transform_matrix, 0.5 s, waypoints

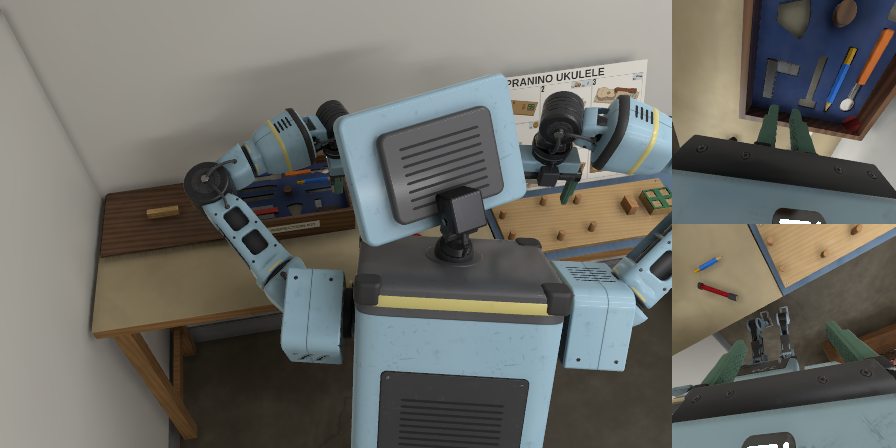R 321 -174 272, 0 0 -100, 0 -100 0, 110. L 482 241 103, 0 0 -100, 97 24 0, 17. Base. Camera -486 137 1183, 62 7 -79, 8 -100 -3
right matrix: 1.000 -0.001 0.001 0.321 -0.001 -1.000 -0.001 -0.174 0.001 0.001 -1.000 0.272; gripper: 0.110
left matrix: -0.235 0.972 -0.002 0.482 0.972 0.235 0.003 0.241 0.004 -0.002 -1.000 0.103; gripper: 0.017
base: 0.000 0.000 0.000

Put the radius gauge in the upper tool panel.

right matrix: 1.000 -0.001 0.001 0.322 -0.001 -1.000 0.000 -0.174 0.001 0.000 -1.000 0.272
left matrix: -0.236 0.972 -0.001 0.566 0.972 0.236 0.005 0.183 0.005 0.000 -1.000 0.071; gripper: 0.052
